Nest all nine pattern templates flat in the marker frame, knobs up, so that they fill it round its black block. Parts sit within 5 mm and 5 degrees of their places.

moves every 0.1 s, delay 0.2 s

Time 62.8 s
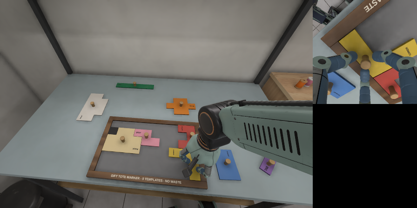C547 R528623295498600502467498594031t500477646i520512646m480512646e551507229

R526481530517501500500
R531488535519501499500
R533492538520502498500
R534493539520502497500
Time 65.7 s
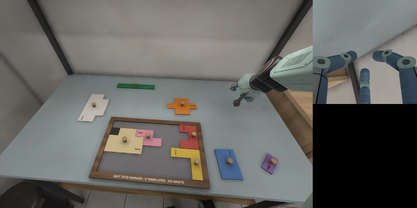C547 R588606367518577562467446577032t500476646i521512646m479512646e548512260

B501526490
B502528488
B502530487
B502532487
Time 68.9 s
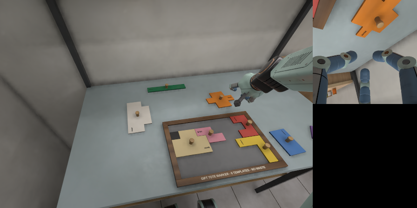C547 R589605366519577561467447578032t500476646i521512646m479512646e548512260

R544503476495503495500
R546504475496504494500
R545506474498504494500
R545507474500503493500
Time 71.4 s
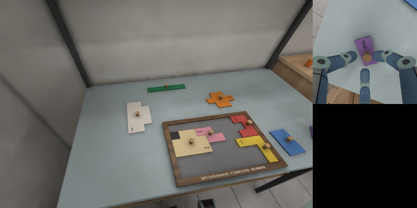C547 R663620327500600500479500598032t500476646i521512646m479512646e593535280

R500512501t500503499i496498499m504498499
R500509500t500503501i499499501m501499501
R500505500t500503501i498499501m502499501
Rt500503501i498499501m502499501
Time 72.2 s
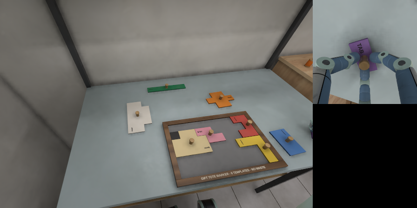C547 R663627328500600500479500598020t500482647i515509646m485509647e594537282

Rt500505500
Rt500502499i498499499m502499499
Rt500505497i493496496m507496496
Rt500509495i489493493m511494493
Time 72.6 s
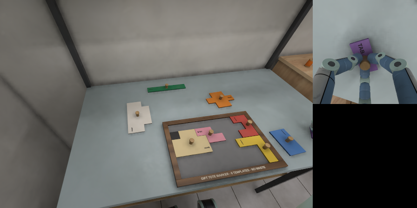C547 R663627328500600500479500598011t500487648i512507647m488507648e594537282

R500494500t500510494i488493492m512493492
R500484500t500509495
R496473499
R490466497500498500500
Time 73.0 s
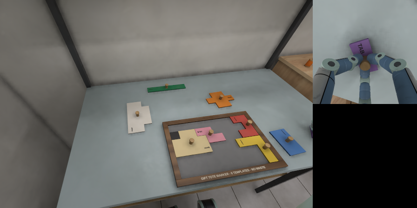C547 R663626328500600500479500598009t500488646i511506646m489506646e594537282

R478469493500494500500m511494494
R464483488500490500500
R454493485500487500500
R452497484500487500500
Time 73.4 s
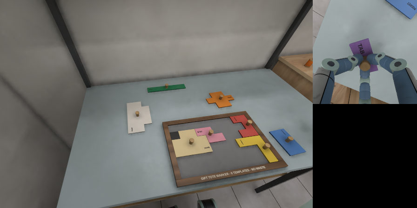C547 R658614327500600500475500597009t500488646i511506646m489506646e588531278

R452498484499487500500
R452499485499487501500
R452499485499486501500
R452500485500486500500
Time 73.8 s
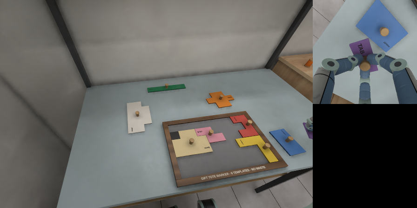C547 R638612320501600500457500590009t500488646i511506646m489506646e571519271

R452501485500487500500
R453501485499488501500
R452502484499487501500
R453502485500487501500
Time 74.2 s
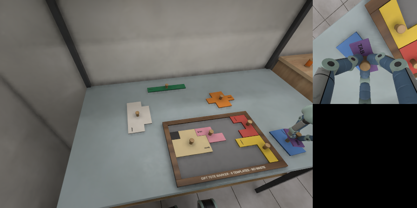C547 R617612313501600500439500579009t500488646i511506646m489506646e556512261

R457506486500488501500
R465514489499490500500
R478520493499494500500
R491521497
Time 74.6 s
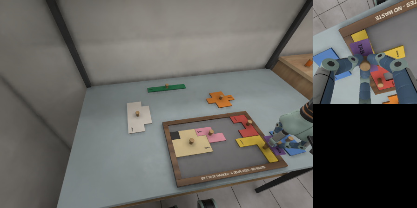C547 R596613306501600500425500566009t500488646i511506646m489506646e544509250

R498516499500499501500
R500508500
hold
hold
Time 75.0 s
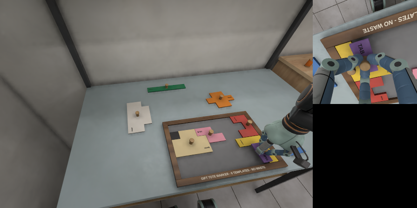C547 R590621304501600500421501562009t500488646i511506646m489506646e543509249

hold
R499501500500501500500
R498502500
R499503500
R500504500
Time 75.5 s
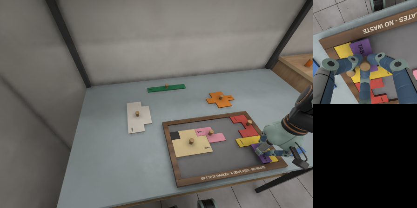C547 R590622304501600500421501562009t500488646i511506646m489506646e544509250

R500504500
R500504500
R500504500
R501504500
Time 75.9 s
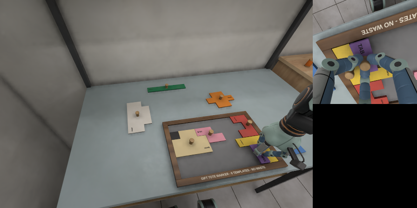C547 R590624304501600500422501562009t500488646i511506646m489506646e544509250

R500503500
R500502500
hold
hold
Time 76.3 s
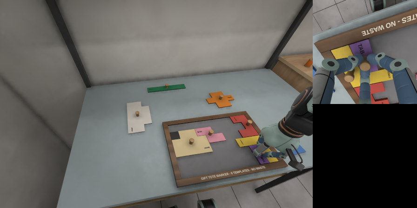C547 R590625304501600500422501562009t500488646i511506646m489506646e545509251

Rt500504498i494497497m506497497
Rt500499500i499500500m501500500
Rt500498500i502501500m498501500
Rt500496500i503502500m496502500
Rt500491500i508504500m492504500
Ri508504500m492504500
Ri505503500m495503500
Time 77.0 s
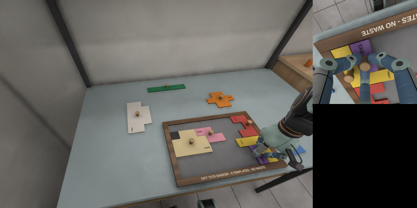C547 R590625304501600500422501562015t500485646i513508646m486508646e545509252

hold
R500493500t500499500i501501500
R500482500t500499500
R507475505503502498500t500498500i502501500m499501500
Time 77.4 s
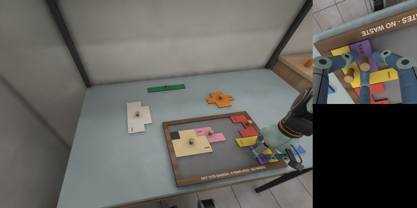C547 R590625304501600500422501562029t500477646i519511646m480511646e545509252

R519474514509507495500
R530480519514512493500
R537487519519517491500
R540494514516522493500
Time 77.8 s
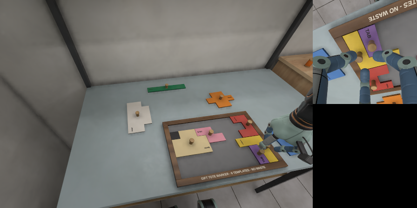C547 R594616307504600506425499566032t500476646i521512646m480512646e542509247

R540499507508527500500
R541505508499527507500
R540513512490524513500
R534516513486518514500
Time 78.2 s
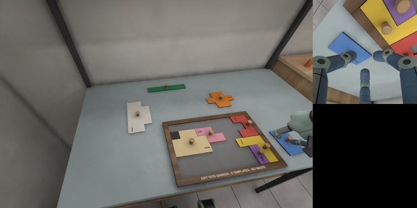C547 R613613314516596521454488588033t500475646i521512646m479512646e544509250

R525514510488512511500
R513509506493507506500
R505504502497503502500
hold
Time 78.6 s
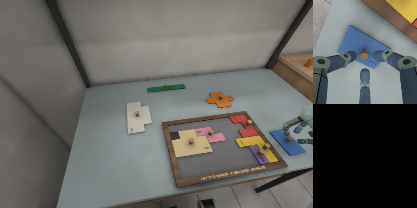C547 R626619318501600501478499598033t500475646i521512646m479512646e563516267

hold
R499500500
hold
hold
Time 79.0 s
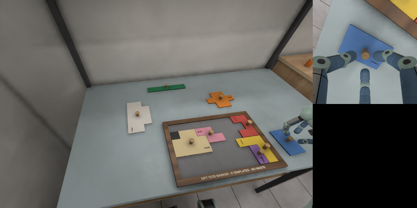C547 R626619319500600500480500598033t500475646i521512646m479512646e566517270

hold
R500500501
hold
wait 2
R499508500t500502500i499499500m501499500
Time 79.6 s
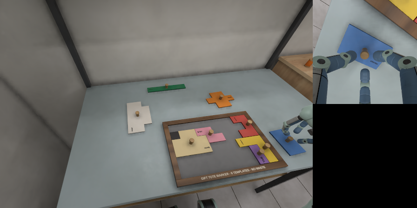C547 R626619319500600500479500598033t500475646i521512646m479512646e566517270

R499515500t500505498i494497498m506496498
R500517500t500504500i497498500m503498500
R500516500t500504501i497498501m503498501
R500510500m502499501
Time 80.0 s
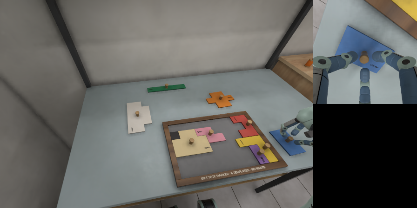C547 R626623319500600500479500598027t500478645i518511645m482510645e566518271

R500504500t500504501i497498501m503498501
Rt500505500i496498500m504498500
Rt500506500i495497500m504498500
Rt500506500i495497500m505497500
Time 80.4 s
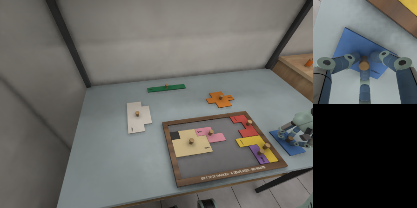C547 R626627319500600500479500598020t500482647i516509647m485509647e568519272

Rt500506500i495497500m504497500
Rt500501500i495497500m500499500
Rt500504498i496498498m504497498
Rt500507496i492495495m509495495
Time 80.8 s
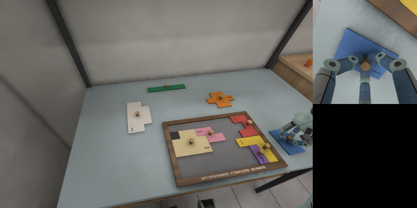C547 R626627319500600500479500598011t500488648i512507648m488507648e568519272

Rt500509495i491495494m511494494
Rt500508496i492495495
hold
hold
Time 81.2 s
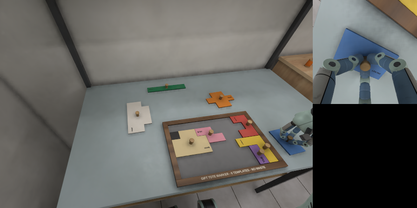C547 R626627319500600500479500598009t500489647i511506647m488507647e568519272

R501500499
hold
hold
hold
R499488500
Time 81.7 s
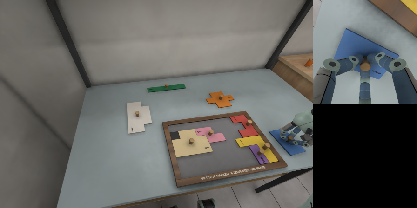C547 R626627319500600500479500598009t500489647i511506647m488507647e568519272

R498476500
R491469498500496500500
R482467497500492501500
R467477495500485501500
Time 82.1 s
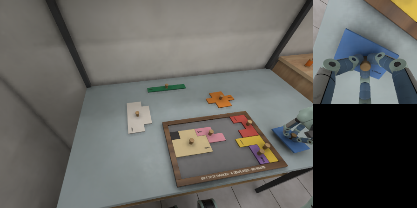C547 R625620318500600500479500598009t500489647i511506647m488507647e566518270

R455491493500480500500i491495494
R450497493500477500500t500508496i489494494m511493494
R449498492500477500500t500509495i488494493m512492492
R450498492500477500500t500510495m513492492
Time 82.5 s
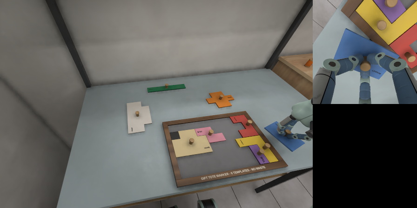C547 R610612316500600500455500589009t500489647i511506646m488507647e555513262

R449498491500477501500
R450499490500478501500
R451500489499478501500
R450500487499478501500
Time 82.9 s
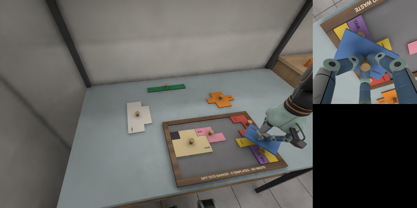C547 R588611312501600501427500569009t500489646i511506646m489507646e544509250

R451500487500479501500
R450501486500479501500
R451501485500480501500
R451502485500480501500
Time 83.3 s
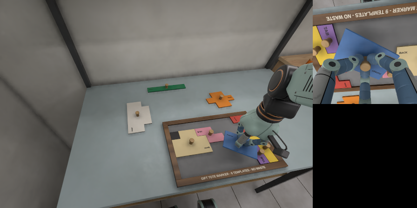C547 R566612306501600501409500541009t500489646i511506646m489507646e539507236

R451502484500480501500
R452502484500480501500
R453503485500480501500
R460509487499484501500
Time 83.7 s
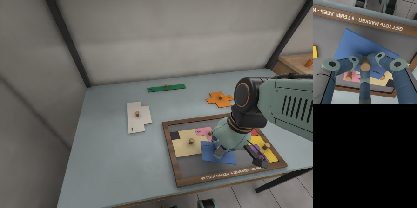C547 R544612299501600501401501511009t500489646i511506646m489507646e544507223

R468516491499488501500
R481520495500493501500
R494519499
R499513500
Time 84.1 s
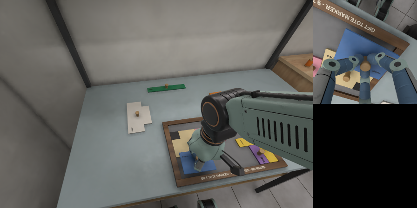C547 R529617294500600501401501488009t500489646i511506646m489507646e553507224

R500504500
hold
hold
R501501500499499500500
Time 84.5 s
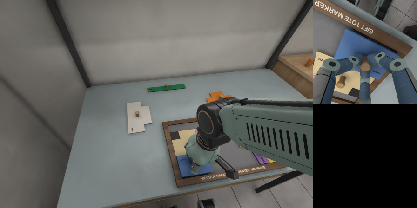C547 R528622294500600501401500488009t500489646i511506646m489507646e552507228

R502502500
R501503500
R500503500
R500504500
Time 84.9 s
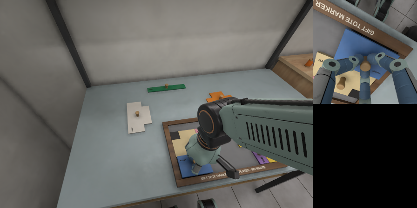C547 R528622294500600500401500487009t500489646i511506646m489507646e552507228

R500504500
R500504500
R500503500
R500502500
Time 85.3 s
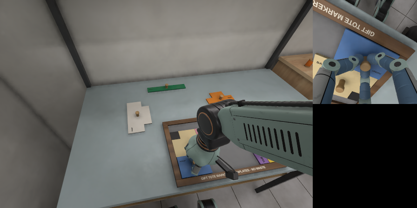C547 R528624294500600500401500487009t500489646i511506646m489507646e552507229

R499502500
hold
hold
hold
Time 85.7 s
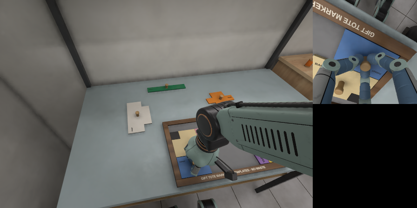C547 R528625294500600500401500487009t500489646i511506646m489507646e551507230

Rt500505498i494497497m506496497
Rt500499500i499500500m501500500
Rt500498500i502501500m498501500
Rt500496500i504502500m497502500
Rt500490500i509505500m492505500
Rt500490500m492504500
Rt500493500i505503500m495502500
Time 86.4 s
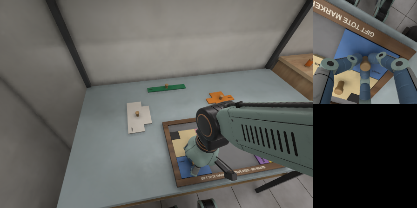C547 R528625294500600500401500487015t500485647i514508646m486508647e551507230

Rt500498500
hold
hold
R500494500t500499500i501500500m499501500
R500482500
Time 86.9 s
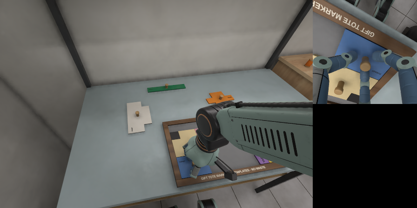C547 R528625294500600500401500487030t500477647i520512646m480511647e551507230

R499475508504502501500
R496475524511505503500t500499500i501501500
R494480539517508506500
R492488548521510508500
